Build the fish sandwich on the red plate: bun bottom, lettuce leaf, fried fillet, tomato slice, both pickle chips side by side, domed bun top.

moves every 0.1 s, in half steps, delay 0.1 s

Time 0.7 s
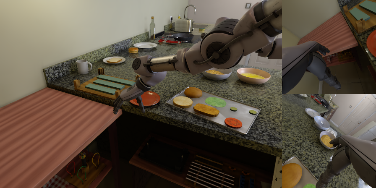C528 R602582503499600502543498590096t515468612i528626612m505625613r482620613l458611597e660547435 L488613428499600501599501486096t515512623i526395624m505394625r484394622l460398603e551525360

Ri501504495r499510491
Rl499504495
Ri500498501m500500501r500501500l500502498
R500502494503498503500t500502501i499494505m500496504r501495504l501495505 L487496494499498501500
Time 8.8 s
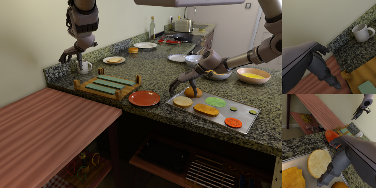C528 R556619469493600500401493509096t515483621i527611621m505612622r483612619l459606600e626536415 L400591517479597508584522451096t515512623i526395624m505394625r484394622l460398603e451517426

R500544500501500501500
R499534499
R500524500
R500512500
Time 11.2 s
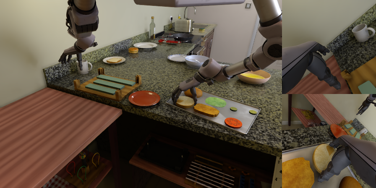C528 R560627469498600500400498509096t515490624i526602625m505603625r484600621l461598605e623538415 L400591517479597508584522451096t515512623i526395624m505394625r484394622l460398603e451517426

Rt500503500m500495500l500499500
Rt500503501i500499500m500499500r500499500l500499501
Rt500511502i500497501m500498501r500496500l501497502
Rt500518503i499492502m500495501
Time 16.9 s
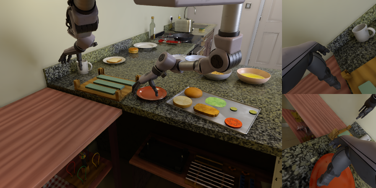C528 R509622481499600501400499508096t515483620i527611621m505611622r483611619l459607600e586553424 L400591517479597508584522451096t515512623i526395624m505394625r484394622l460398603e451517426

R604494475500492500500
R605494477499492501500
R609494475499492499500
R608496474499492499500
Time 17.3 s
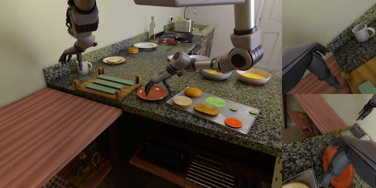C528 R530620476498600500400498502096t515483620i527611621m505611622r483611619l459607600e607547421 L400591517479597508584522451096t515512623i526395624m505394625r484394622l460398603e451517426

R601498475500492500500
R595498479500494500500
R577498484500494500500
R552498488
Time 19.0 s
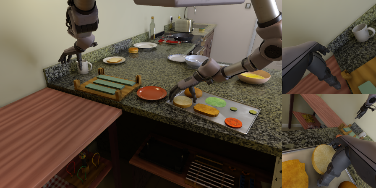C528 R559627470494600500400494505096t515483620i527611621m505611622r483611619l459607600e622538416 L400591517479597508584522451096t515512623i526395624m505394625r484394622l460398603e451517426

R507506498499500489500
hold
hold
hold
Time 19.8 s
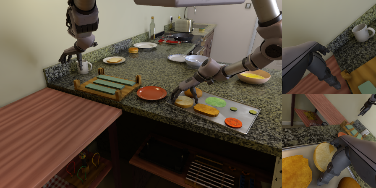C528 R559627470498600500400498505096t515486623i526609623m505609624r484607621l460603602e622538417 L400591517479597508584522451096t515512623i526395624m505394625r484394622l460398603e451517426

Rt500505502i499493502m500494501r500495501l501496502
Rr500496500
Ri500496500m500494500r500496500l500498501
Rt500502500
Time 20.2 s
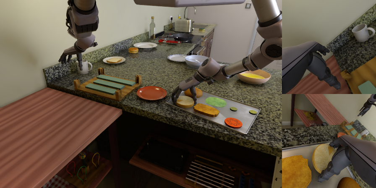C528 R559627470498600500400498505096t515490624i525601625m505603625r484600622l462596606e622538417 L400591517479597508584522451096t515512623i526395624m505394625r484394622l460398603e451517426

Rt500503501i500499501m500499501r500498500l500499500
Rt500511502i500496501m500498501r500496500l501497501
Rt500518503i499491501m500496501
Rt501521502i499489501m500494500r500497500
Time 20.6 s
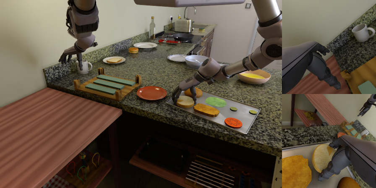C528 R560627470498600500400498505087t515496625i525596626m505601625r485595622l462594607e623538417 L400591517479597508584522451096t515512623i526395624m505394625r484394622l460398603e451517426

hold
Rr500498500l500499501
Rt501509500i500498500r500498500l500498501
Rt501505500i500500499r500498500
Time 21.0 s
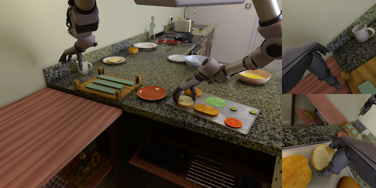C528 R560627470500600500400500505077t515502626i525591627m505596625r485593622l462593608e623538417 L400591517479597508584522451096t515512623i526395624m505394625r484394622l460398603e451517426

Rt500502500r500498500l500498501
Rt500501500i500501500r500498500l500498501
Rt500501500r500497500
R500504497t500501500
R500502497t501500500l500499500
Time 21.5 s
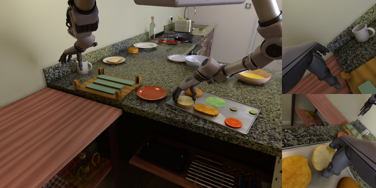C528 R560627470499600500400499505079t514501625i525593626m505596625r485590622l463590609e623538417 L400591517479597508584522451096t515512623i526395624m505394625r484394622l460398603e451517426

R501498499i500500499
R501492499
R500486500t500499500m500501500
R496480502
R490476505
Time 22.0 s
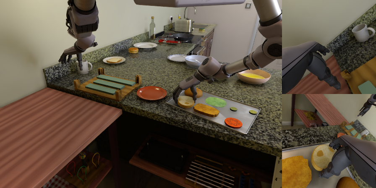C528 R560625470499600500400499505081t515499625i525594625m505596625r485590622l463589609e625537417 L400591517479597508584522451096t515512623i526395624m505394625r484394622l460398603e451517426

R484472512
R473470518500498500500
R455470529500496500500
R438474538500494500500
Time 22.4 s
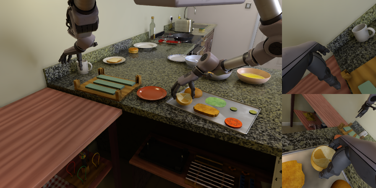C528 R555619472499600500400499504082t515498625i525594625m505597625r485590622l463589609e624537421 L400591517479597508584522451096t515512623i526395624m505394625r484394622l460398603e451517426

R422482550500494500500
R409490558500492500500m500499500
R405496560500492500500t500501500
R404500561500492500500
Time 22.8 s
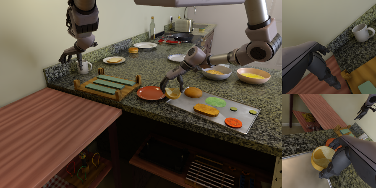C528 R539616483499600500400499499082t515498625i525594625m505596625r485590622l463589609e608546429 L400591517479597508584522451096t515512623i526395624m505394625r484394622l460398603e451517426

R415506555500494500500
R429512546500494500500
R442520537
R455524529501498501500
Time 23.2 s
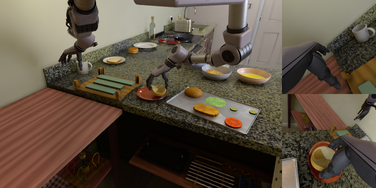C528 R522618494499600500400499494081t515499625i525594625m505596625r485589622l463589609e590550439 L400591517479597508584522451096t515512623i526395624m505394625r484394622l460398603e451517426

R473526518501498501500
R485524508
R494520503
R497516500l500499501
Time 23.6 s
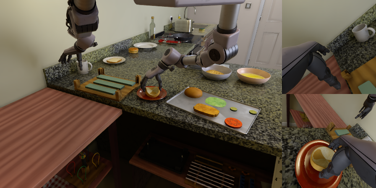C528 R516623498499600500400499493081t515499625i525594625m505596625r485589622l463589609e584551442 L400591517479597508584522451096t515512623i526395624m505394625r484394622l460398603e451517426

R500508500t500497499i500504500m500504500r500505500l499504499
Rt500490498i501511499m500510499r499513499l498509496
Rt500486496i501514497m500513498r499516498l497512494
Ri501510497m500510498r499513498l498510495
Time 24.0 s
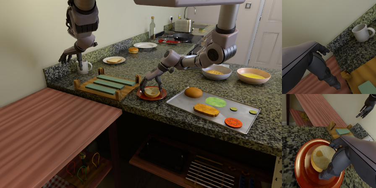C528 R516625497499600500400499493096t515492623i526602625m505603625r485599621l462595607e583551442 L400591517479597508584522451096t515512623i526395624m505394625r484394622l460398603e451517426

Rr499509498
Rl499505497
Ri500501500r500502500l499504497
hold
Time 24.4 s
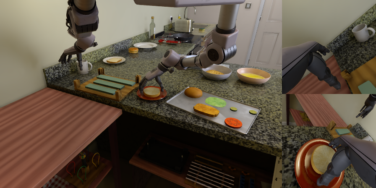C528 R516625497499600500400499493096t515484620i526610622m505611623r483611619l460603603e583551442 L400591517479597508584522451096t515512623i526395624m505394625r484394622l460398603e451517426

hold
R511482497t500502502i500497502m500497502r500497501l501496502
R525464493500498500500t500505503i499493503m500493502r501494502l501494504
R560466484t500509504i499490503m500490502r501491502l502493504
R589478476499496499500t500511503i499489502m500489501r501490501
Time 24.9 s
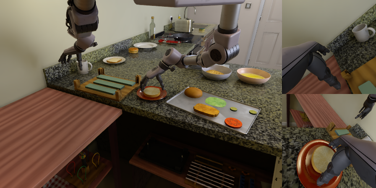C528 R520620497498600500400498492096t515486623i526605624m505606625r484606621l461597606e591550440 L400591517479597508584522451096t515512623i526395624m505394625r484394622l460398603e451517426

R609488469499496499500t500511501i499491500m500489500r501490500l500499500
R609492469500496500500t500505500i500496500m500495500r500495500l500499501
R610498468500496500500t500503500i500496500m500496500r500495500l501497501
R616500468t500504500i500497500m500497500r500496500
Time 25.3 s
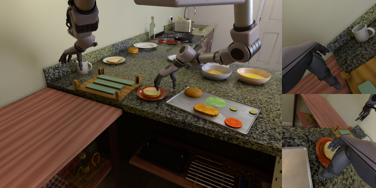C528 R541617490499600500401499490082t515498624i525595625m505595625r485596621l462594607e611544434 L400591517479597508584522451096t515512623i526395624m505394625r484394622l460398603e451517426

R615500469499496499500m500499500
R610500471t500500499m500499500
R609502469500496500500t500499500
R613502468500496500500t500501500
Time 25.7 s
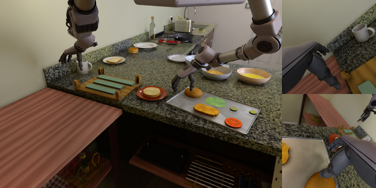C528 R565617484499600500401499487076t515501624i525592625m505592625r485592621l463591608e629532431 L400591517479597508584522451096t515512623i526395624m505394625r484394622l460398603e451517426

R613502468500496500500
R612504469500496500500
R606506470501496499500
R599508471
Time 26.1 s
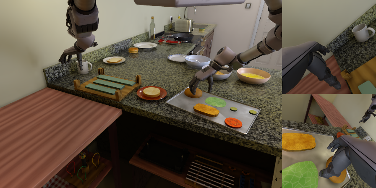C528 R589617477499600500401499484075t515502624i525592625m505592625r485592621l463591608e641520429 L400591517479597508584522451096t515512623i526395624m505394625r484394622l460398603e451517426

R574514478499498499500
R543520488499498499500
R518516495
hold
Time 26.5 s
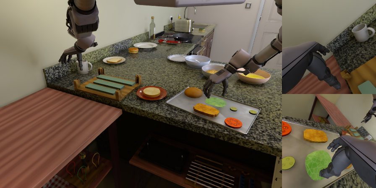C528 R602620473499600500401499483075t515502624i525592625m505592625r485592621l463591608e642518427 L400591517479597508584522451096t515512623i526395624m505394625r484394622l460398603e451517426

hold
R500500500
R500504500t500499500i500501500m500501500r500501500l500501500
R500516500
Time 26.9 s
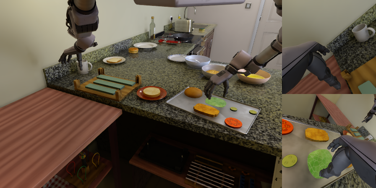C528 R603621473500600500402500483075t515502624i525592625m505592625r485592621l463592608e642518427 L400591517479597508584522451096t515512623i526395624m505394625r484394622l460398603e451517426

R499530501
R497530500
R499526499
R500514500
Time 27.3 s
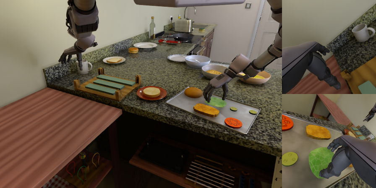C528 R603627473499600500402499483076t515501624i525592625m505593625r485593621l462592608e638524427 L400591517479597508584522451096t515512623i526395624m505394625r484394622l460398603e451517426

hold
Rt499502500i500498500m500498500r500498500l500499500
Rt499505500i500495500m500494500r501494500l501496501
Rt499509500i499492500m500491500r501491500l501493501
Rt500512500i499490500m500488500r501490500l502492501
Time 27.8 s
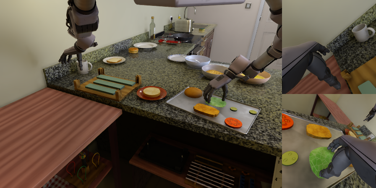C528 R603627473500600500401499483070t515503624i524587625m505589625r486587621l463587609e638524427 L400591517479597508584522451096t515512623i526395624m505394625r484394622l460398603e451517426

Rt500513500i499489500m500488500r501490500l502491500
Rt500512500i499489500m500488500r501489500l502491500
Rt500512500i499488500m500489500r501489500l502490500
Rt501511500i499488500m500489500r501489500l502490500
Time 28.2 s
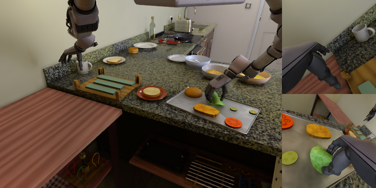C528 R603627473500600500401500483045t514515624i523575626m505574625r487573621l466575609e638524427 L400591517479597508584522451096t515512623i526395624m505394625r484394622l460398603e451517426

Rt501510500i499488500m500489500r501490500l502490500
Rt501511500m500491500r500495500l502490500
Rt500511500i499494499m500496500r500495500l501495500
Rt500503499i500497499m500500501r500496500l501496500
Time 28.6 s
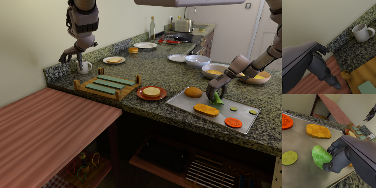C528 R603627473500600500401500483024t515525625i522564626m505562625r488564622l469563609e638524427 L400591517479597508584522451096t515512623i526395624m505394625r484394622l460398603e451517426

Rt501506499i500495499m500498500r501493500l501494500
Rt501510498i499493499m500496499r501494500l501494500
Rt501512498i499493499
Rt501510497i500495499m500497499r500497500l501497500
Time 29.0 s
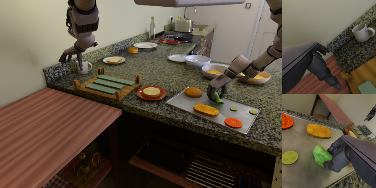C528 R603627473500600500401500483011t515533623i521557624m505559624r488556622l470557609e638524427 L400591517479597508584522451096t515512623i526395624m505394625r484394622l460398603e451517426

Rt501507498i500496499m500497499r500497500l501497500
Rm500497500r500497500
hold
Ri500497500r500498500l500499500
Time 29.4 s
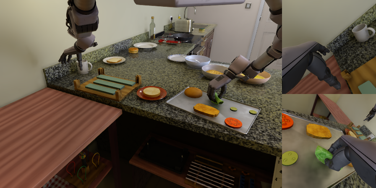C528 R602627473499600500402499483003t516538622i521555624m505556624r489553622l470554609e637524427 L400591517479597508584522451096t515512623i526395624m505394625r484394622l460398603e451517426

Rt500500501i500498500l500499500
Rr500498500l500498500
Rt500500501m500499501
R503500500i500498500r500498500l500498500
R503498500m500498500
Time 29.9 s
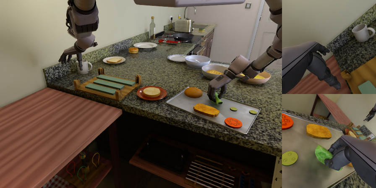C528 R602627473499600500402499483003t516537623i521554624m505555625r489551622l471552609e638524427 L400591517479597508584522451096t515512623i526395624m505394625r484394622l460398603e451517426

R500494500r500498500l500498500
R500486500i500498500r500498500
R500480500m500499500
R500476500l500499500
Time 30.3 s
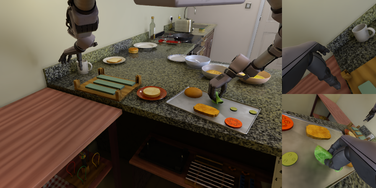C528 R603624473500600500402500483002t516536623i521553625m505553624r489549622l471550609e639522427 L400591517479597508584522451096t515512623i526395624m505394625r484394622l460398603e451517426

R500472500i500498500r500499500l500499500
R500470500m500499500
R500470500l500499500
R500474500t500502500r500499500
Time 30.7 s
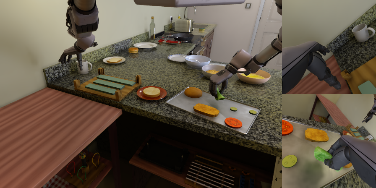C528 R603618473500600500401500483001t516536624i521552625m505552625r489548622l471549609e644516428 L400591517479597508584522451096t515512623i526395624m505394625r484394622l460398603e451517426

R500482500i500498499m500499500l500499500
hold
Rt500503499m500499500
hold
hold
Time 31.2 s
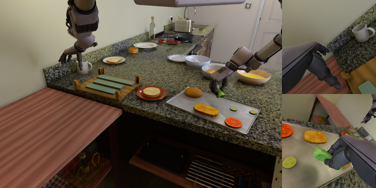C528 R603616473500600500401500483000t515536624i521552625m505551625r489547622l472549609e645513429 L400591517479597508584522451096t515512623i526395624m505394625r484394622l460398603e451517426

R492488503
R479474505
R457468512
R434472519
R409478526
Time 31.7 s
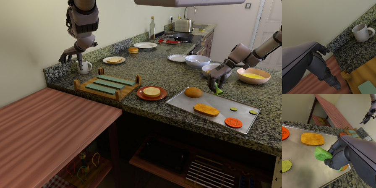C528 R596611475500600500401500483000t515536624i521552625m505551625r489547622l472549609e646511431 L400591517479597508584522451096t515512623i526395624m505394625r484394622l460398603e451517426

R395484529
R388490531
R391494531
R387494532
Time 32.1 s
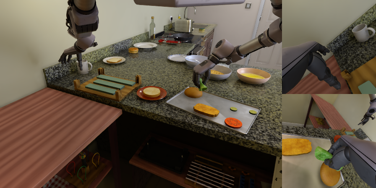C528 R575608481500600500401500483000t515536624i521552625m505551625r489547622l472549609e636524433 L400591517479597508584522451096t515512623i526395624m505394625r484394622l460398603e451517426

R390496532
R388496531
R391498531
R390500529
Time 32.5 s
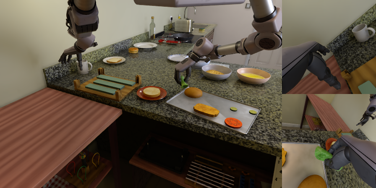C528 R551607488500600500401500483000t515536624i521552625m505551625r489547622l472549609e618539437 L400591517479597508584522451096t515512623i526395624m505394625r484394622l460398603e451517426

R390502529
R388508531
R394516530
R412526525
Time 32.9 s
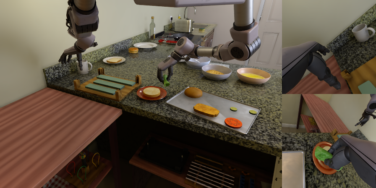C528 R528609494500600500401500483000t515536624i521552625m505551625r489547622l472549609e596548441 L400591517479597508584522451096t515512623i526395624m505394625r484394622l460398603e451517426

R434536519
R464538510
R486534503501500501500
R497522500t500501500i500501500m500502500r500503500l499503500
